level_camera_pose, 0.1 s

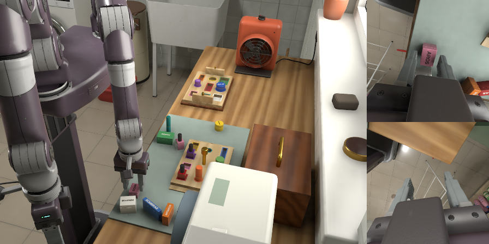R -268 660 486, 0 100 0, 30 0 -95, 60. L -143 821 779, 0 100 1, 99 0 -16, 40. Base. Camera 1722, 1 60 80, 100 -1 0
R433665372500600500530500405060 L464705445500600501599500484040 B500500500

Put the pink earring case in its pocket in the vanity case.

L464708445500600500599500485040
